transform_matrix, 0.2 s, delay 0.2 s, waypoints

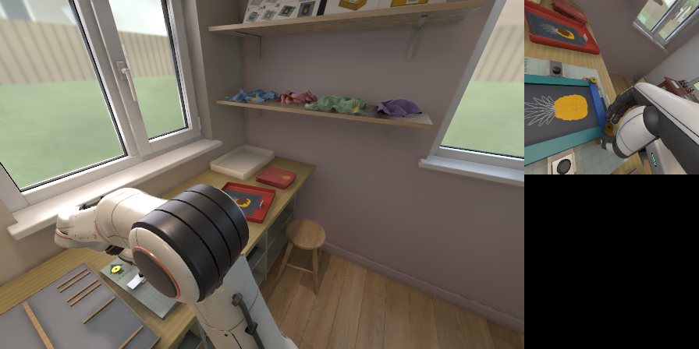R 504 33 866, -1 0 -100, -41 -91 0, 37, tips 21 38 176, 34 95 178, 9 96 178, -14 57 94, -31 55 84. Base. Camera 8 96 1452, 64 -59 -49, -68 -73 0
matrix: 0.913 -0.408 -0.013 0.504 -0.408 -0.913 0.005 0.033 -0.014 0.001 -1.000 0.866; gripper: 0.037; thumb: 0.021 0.038 0.176; index: 0.034 0.095 0.178; middle: 0.009 0.096 0.178; ring: -0.014 0.057 0.094; little: -0.031 0.055 0.084
base: 0.000 0.000 0.000

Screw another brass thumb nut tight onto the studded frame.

matrix: 0.907 0.421 -0.002 0.503 0.421 -0.907 -0.006 0.034 -0.005 0.005 -1.000 0.867; thumb: 0.021 0.037 0.177; index: 0.034 0.096 0.178; little: -0.030 0.055 0.084
